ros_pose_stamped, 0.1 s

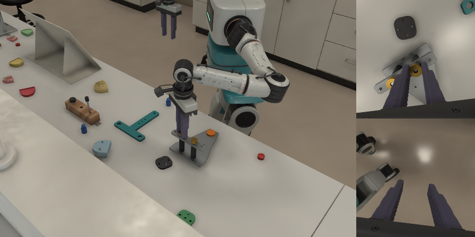R 321 -179 168, 0 0 -100, 72 -70 0, 49. L 296 520 115, 0 0 -100, 39 -92 0, 23. Base. Camera 371 1502 966, -5 -78 -62, -100 5 1
right_pose: {position: {x: 0.3212, y: -0.1789, z: 0.1681}, orientation: {x: -0.921, y: -0.389, z: 0.000, w: 0.000}}
right_gripper: {position: 0.0490}
left_pose: {position: {x: 0.2964, y: 0.5201, z: 0.1153}, orientation: {x: 0.980, y: 0.197, z: 0.000, w: 0.002}}
left_gripper: {position: 0.0231}
base: {forward: 0.0000, left: 0.0000, turn_left: 0.000}

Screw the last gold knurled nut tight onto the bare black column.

right_pose: {position: {x: 0.3209, y: -0.1790, z: 0.1681}, orientation: {x: -0.921, y: -0.389, z: 0.000, w: 0.000}}
left_pose: {position: {x: 0.2953, y: 0.5204, z: 0.1163}, orientation: {x: 0.999, y: -0.042, z: 0.000, w: 0.002}}
left_gripper: {position: 0.0001}
